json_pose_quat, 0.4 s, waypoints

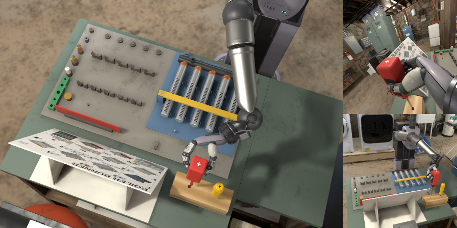R 759 -88 264, 94 0 -34, 0 -100 0, 36, tips 13 11 104, 17 60 105, 3 61 105, -10 62 102. Base. Camera 1069 -79 1344, -37 -11 -92, -33 94 3
{"arm": {"position": [0.759, -0.088, 0.264], "rotation": [0.000, -0.820, 0.002, -0.573], "gripper": 0.036, "thumb": [0.013, 0.011, 0.104], "index": [0.017, 0.060, 0.105], "middle": [0.003, 0.061, 0.105], "ring": [-0.010, 0.062, 0.102]}, "base": [0.000, 0.000, 0.000]}

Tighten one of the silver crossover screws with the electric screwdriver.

{"arm": {"position": [0.598, -0.038, 0.284], "rotation": [-0.002, -0.819, 0.000, -0.574], "gripper": 0.021, "thumb": [0.015, 0.041, 0.096], "index": [0.017, 0.043, 0.100], "middle": [0.004, 0.050, 0.102], "ring": [-0.011, 0.059, 0.101]}}
